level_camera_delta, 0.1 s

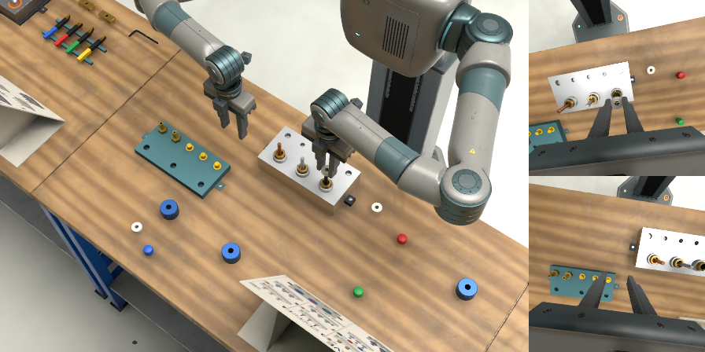R -144 1540 1039, 0 100 0, 78 0 -62, 48. L 90 1551 918, 0 100 0, 76 0 -65, 25. Base. Camera 1701, -4 86 50, 100 4 0

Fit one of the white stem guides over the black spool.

R500500500 L500505501500500500490 B500500500
